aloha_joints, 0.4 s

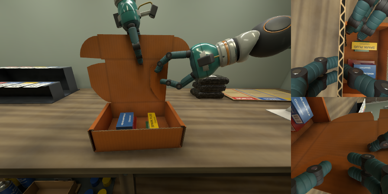R joints 76 74 -75 113 120 -10 -37, 514 -72 1002, 41 83 -38, 17 34 92, 23, tips 0 -20 145, 12 19 147, -12 20 147. L joints 105 37 -70 71 103 -85 57, 545 0 1047, 2 -24 -97, -100 -1 -2, 0, tips 0 7 144, 12 -6 146, -12 -6 145. Torso joints 469. Base. Head -2 23. Camera 199 -4 1057, 92 -4 -38, -4 -100 0
[1.833, 0.644, -1.223, 1.238, 1.794, -1.486, 1.003, 0.00, 0.000, 0.007, 0.144, 0.012, -0.006, 0.146, -0.012, -0.006, 0.145, 1.326, 1.284, -1.309, 1.980, 2.087, -0.168, -0.652, 0.18, 0.000, -0.020, 0.145, 0.012, 0.019, 0.147, -0.012, 0.020, 0.147, 0.469, 0.000, 0.000, 0.000, -0.041, 0.393]

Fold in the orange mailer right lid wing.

[1.836, 0.642, -1.226, 1.239, 1.797, -1.499, 1.004, 0.01, 0.000, 0.010, 0.144, 0.012, -0.009, 0.146, -0.012, -0.009, 0.145, 0.984, 1.417, -0.944, 2.011, 2.326, -0.369, -0.981, 0.29, 0.000, -0.026, 0.145, 0.012, 0.025, 0.147, -0.012, 0.029, 0.147, 0.468, 0.000, 0.000, 0.000, -0.041, 0.393]
